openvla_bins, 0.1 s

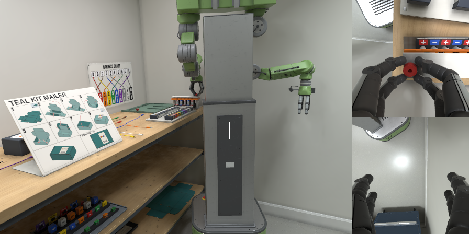R 778 -44 1537, 5 97 22, 51 -21 83, 126, tips 18 -74 147, 18 74 147, -18 74 147, -18 -74 147. L 161 -177 1928, 5 97 22, -92 -4 39, 13, tips 18 14 146, 18 -15 146, -18 -14 146, -18 14 146. Base. Camera 370, -5 -97 -22

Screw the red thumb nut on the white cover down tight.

128 128 128 128 128 128 255 128 128 128 128 128 128 128 128 128 128 128 128 128 128 128 126 87 118 27 128 128 128 128 128 128 128 128 128 128 128 128 128 128 128
